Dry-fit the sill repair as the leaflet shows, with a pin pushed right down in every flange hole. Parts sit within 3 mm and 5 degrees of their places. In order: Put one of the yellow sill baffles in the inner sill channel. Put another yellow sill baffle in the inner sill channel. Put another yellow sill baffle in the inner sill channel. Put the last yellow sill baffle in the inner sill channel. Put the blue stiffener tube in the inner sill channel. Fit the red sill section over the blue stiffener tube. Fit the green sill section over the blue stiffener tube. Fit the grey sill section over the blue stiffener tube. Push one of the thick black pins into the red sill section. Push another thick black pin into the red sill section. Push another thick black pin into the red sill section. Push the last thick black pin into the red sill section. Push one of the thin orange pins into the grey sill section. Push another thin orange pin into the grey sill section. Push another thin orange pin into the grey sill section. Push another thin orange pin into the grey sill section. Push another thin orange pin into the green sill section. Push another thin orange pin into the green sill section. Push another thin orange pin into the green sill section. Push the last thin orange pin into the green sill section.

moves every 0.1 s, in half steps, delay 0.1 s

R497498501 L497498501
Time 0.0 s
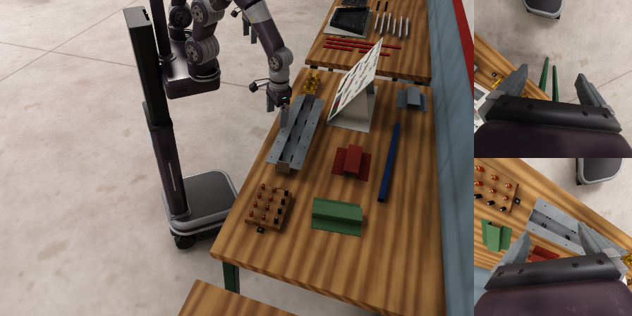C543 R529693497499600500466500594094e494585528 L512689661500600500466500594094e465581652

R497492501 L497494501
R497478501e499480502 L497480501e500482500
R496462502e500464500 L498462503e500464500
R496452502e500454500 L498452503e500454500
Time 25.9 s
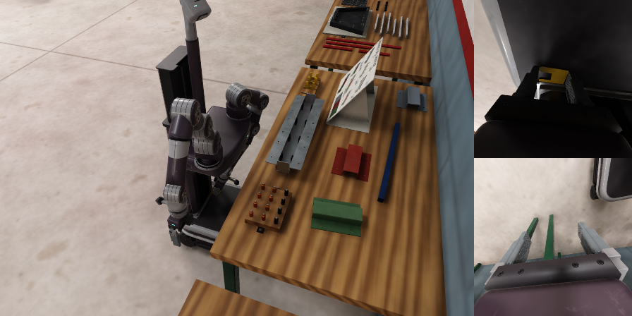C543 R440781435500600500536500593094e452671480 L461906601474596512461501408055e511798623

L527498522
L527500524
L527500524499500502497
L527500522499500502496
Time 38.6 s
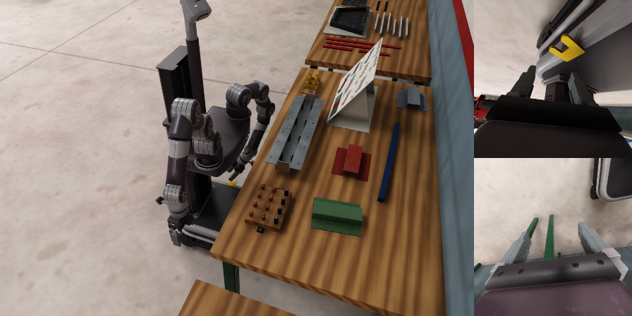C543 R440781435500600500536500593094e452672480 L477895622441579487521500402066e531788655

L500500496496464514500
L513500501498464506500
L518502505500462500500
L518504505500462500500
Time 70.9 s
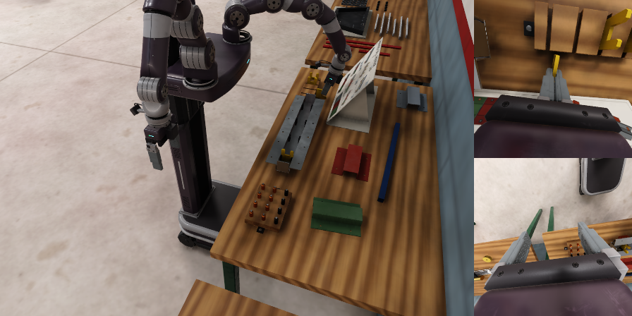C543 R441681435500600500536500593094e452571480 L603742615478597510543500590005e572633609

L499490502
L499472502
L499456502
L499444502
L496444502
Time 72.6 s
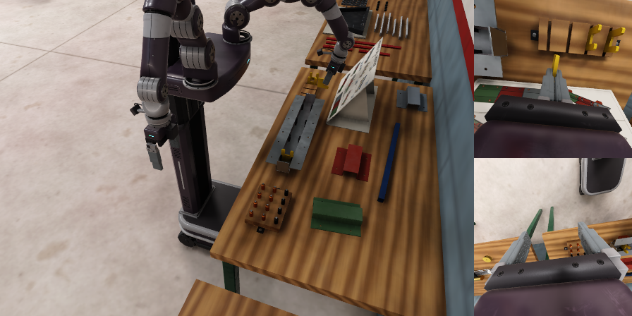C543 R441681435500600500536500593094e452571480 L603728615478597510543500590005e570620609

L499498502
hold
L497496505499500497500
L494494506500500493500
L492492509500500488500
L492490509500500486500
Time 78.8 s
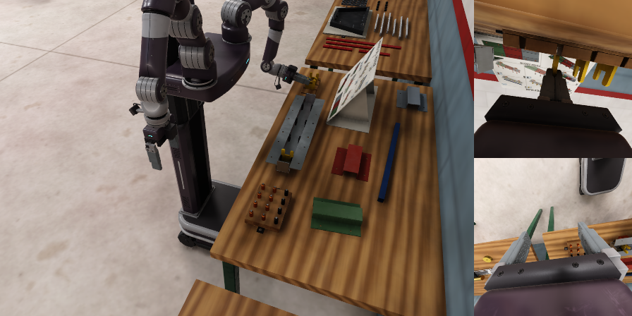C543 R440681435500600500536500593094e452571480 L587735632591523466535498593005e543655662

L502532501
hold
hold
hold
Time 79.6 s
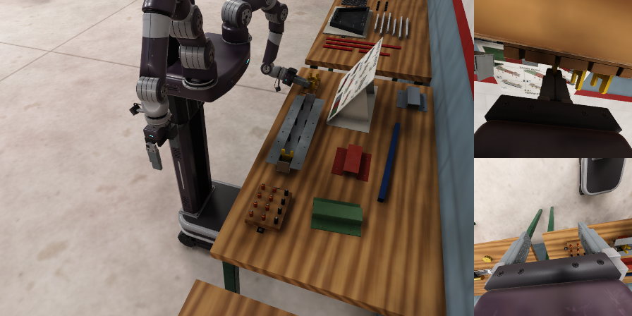C543 R440681435500600500536500593094e452571480 L587739632591525466535499594005e543657661

L500500500
hold
hold
L500494500
L500488500
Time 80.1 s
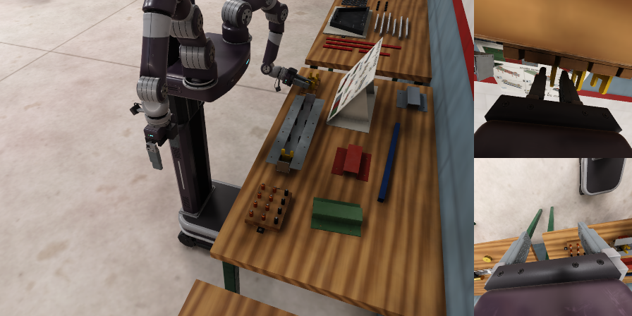C543 R440681435500600500536500593094e452571480 L587740632591525466535499594028e543657661

L500486500500500504500
L500486500502500508500
L501486498503500514500
L502486497504500517500
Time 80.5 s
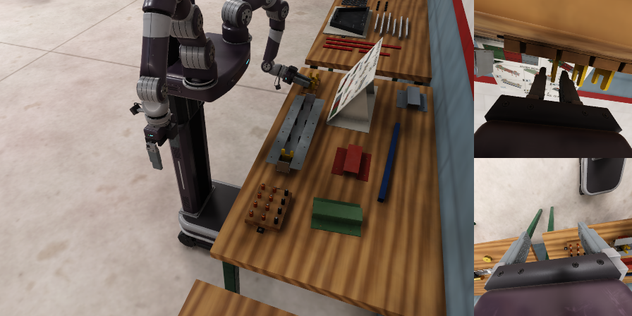C543 R440681435500600500536500593094e452571480 L587737632589529467535500594028e544651661

L504484498506500520500
L503484499508502524500
L503482499512502526500
L501482498513502527500
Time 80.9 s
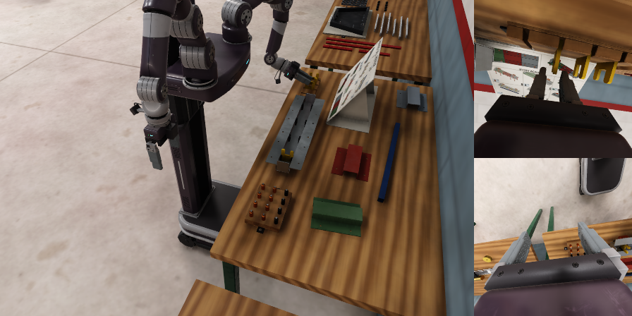C543 R440681435500600500536500593094e452571480 L588734631584543468535501594028e547641659

L501482498516502527500
L503482499518502528500
L502484501520502529500
L500486500521502530500
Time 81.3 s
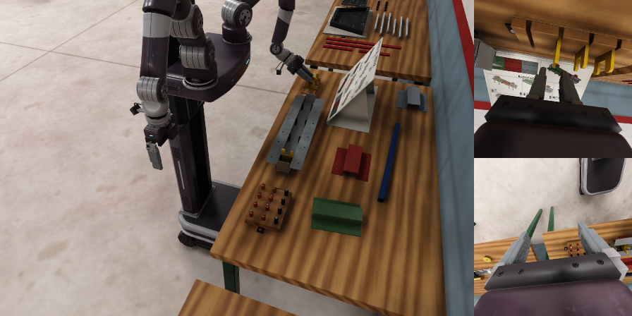C543 R440681435500600500536500593094e452571480 L588730631574562473536497593028e552625652

L500488500523502531500
L501488503522502528500
L501490503522500528500
L501492503521500530500
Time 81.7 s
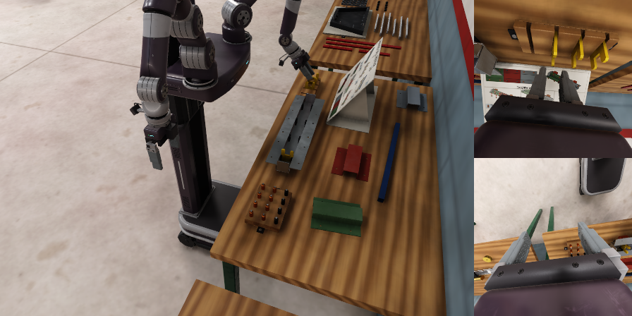C543 R441681435500600500536500593094e452571480 L589727631558580484539491592028e555612641

L499496502519500531500
L500498504517498530500
L500500504515496528500
L499500502511496528500
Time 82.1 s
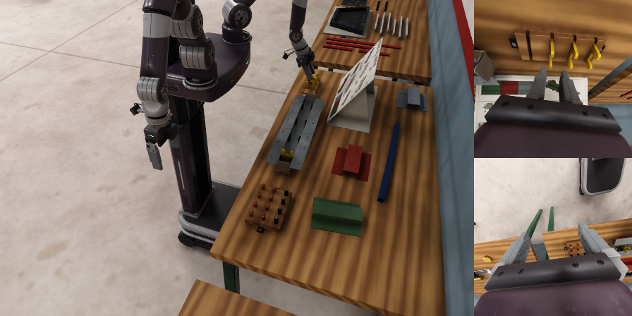C543 R441681435500600500536500593094e452571480 L589726632539592496540487590028e557604631

L497502501507494526500
L499502502506494525500
L497502501503494525500
Re500500500 L500502500499494523500e533500497
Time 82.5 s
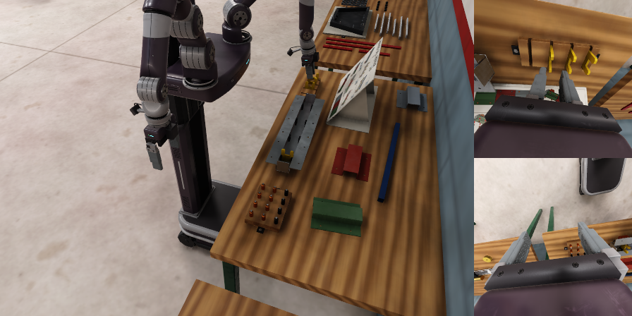C543 R441681435500600500536500593094e452571480 L588727631520598503539489591028e559603625

L500504500497494519500
L498506499497496517500
L500508500497496512500
L500512500496498510500
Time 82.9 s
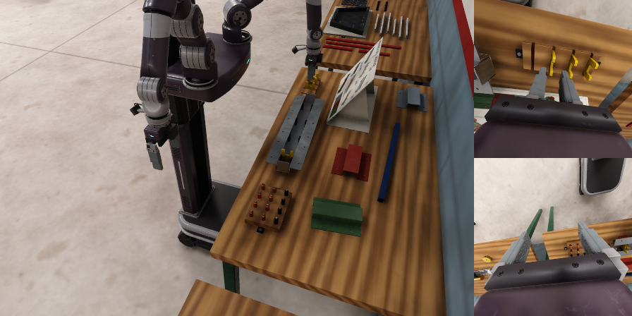C543 R441681435500600500536500593094e452571480 L588728631504600502537496593028e564604625

L498514499
L500512500
L499508502
hold
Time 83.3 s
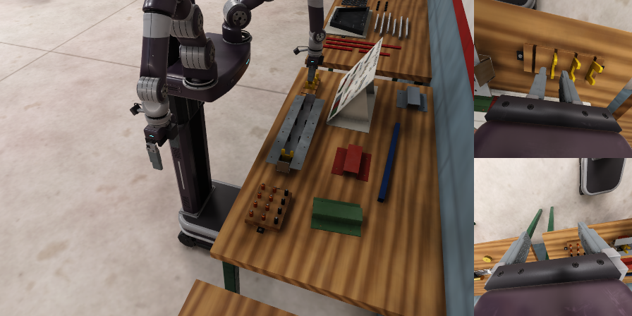C543 R441681435500600500536500593094e452571480 L588730630500600501536499593028e566607625

L499498502
hold
hold
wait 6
L499542502497498501500
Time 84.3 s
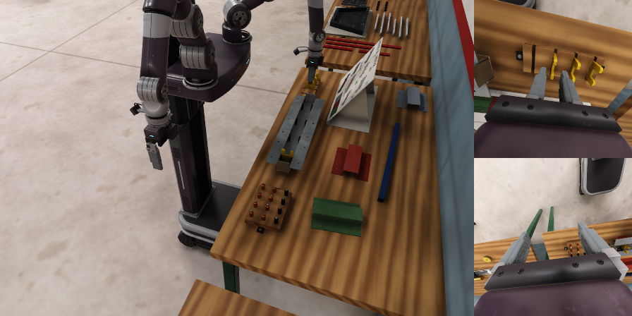C543 R441681435500600500536500593094e452571480 L588731630500600501536499593028e566607625

L500578504497498501493
L498568503
L499534502
L500512500
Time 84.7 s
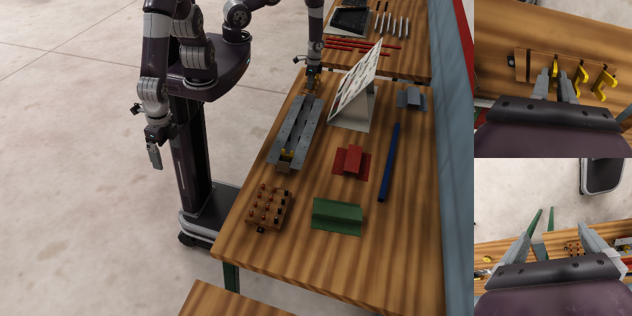C543 R441681435500600500536500593094e452571480 L589743631500600499535501594021e569618627

L496502500
hold
hold
hold
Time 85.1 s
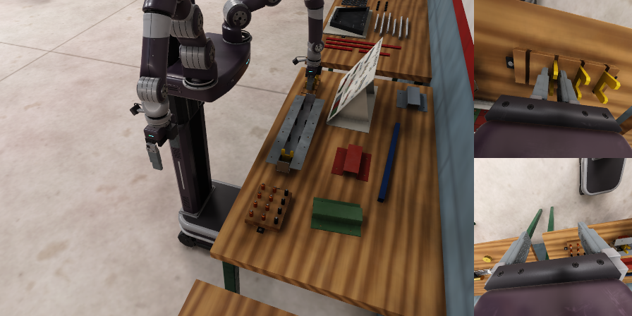C543 R441681435500600500536500593094e452571480 L588744631500600500535500594021e569619627

L499500502500500500479
hold
hold
hold
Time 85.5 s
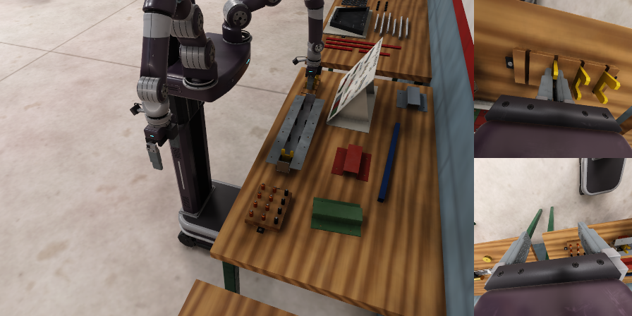C543 R441681435500600500536500593094e452571480 L588744631500600500535500594010e569619627

L500496500
L500490500
L499482502
L499472502
L499466502
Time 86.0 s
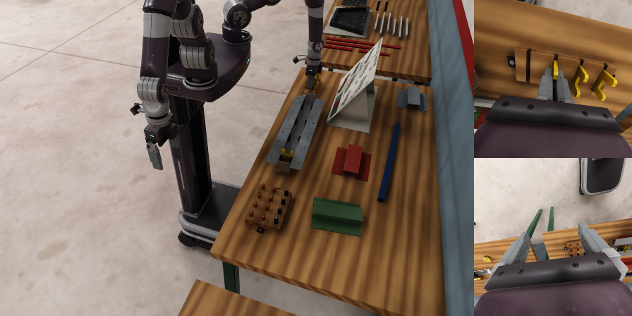C543 R441681435500600500536500593094e452571480 L588741631500600500535500594010e569617627

L497464501
L497468501
L500476500
L499486502
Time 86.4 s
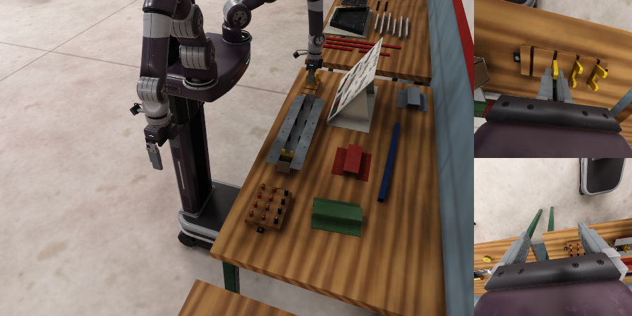C543 R441681435500600500536500593094e452571480 L588734631500600500535500594010e567611626

hold
hold
hold
L498474499
L496446491
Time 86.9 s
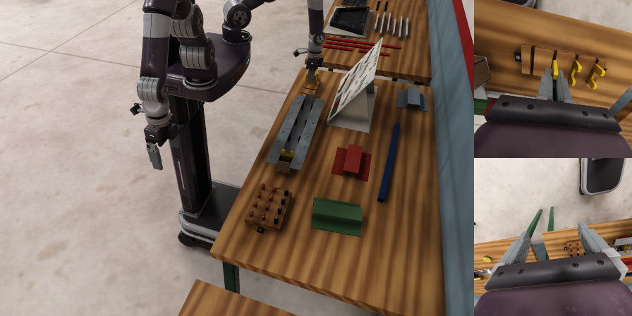C543 R441681435500600500536500593094e452571480 L588733631500600500535500594010e566610626

L488432466
L479434440
L472454414
L469478400
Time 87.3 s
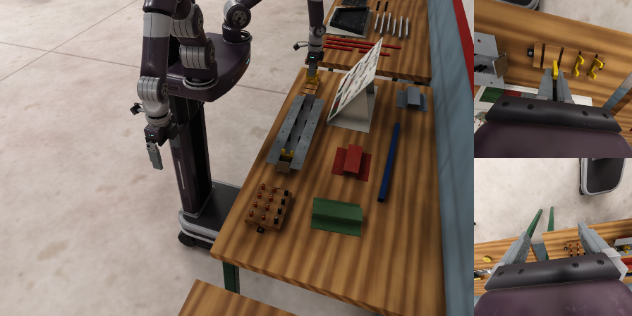C543 R441681435500600500536500593094e452571480 L586721624500600500535500594010e561598620

L466494396
L466498396
L465500395
L465500395
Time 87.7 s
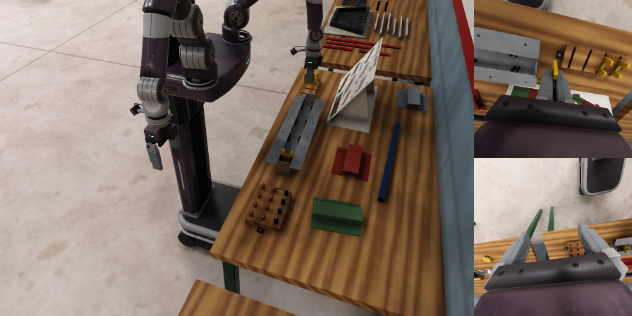C543 R441681435500600500536500593094e452571480 L579718599500600500535500594010e558593600

Re499500502 L466500393e485498415
L466500393
L466500396
L467500394
